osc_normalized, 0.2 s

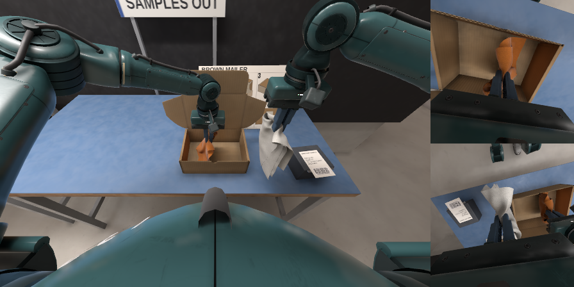R 389 -166 273, 1 2 -100, 0 100 2, 5. L 489 24 119, 0 1 -100, 1 100 1, 6. Base. Head 0 49. Camera 108 0 526, 66 0 -75, 0 -100 0

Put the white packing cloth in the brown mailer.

[0.000, 0.000, 0.000, 0.000, 0.000, 0.000, 0.89, -0.001, -0.154, -0.151, 0.000, 0.000, 0.000, 0.88, 0.000, 0.000, 0.000, 0.000, 0.000]
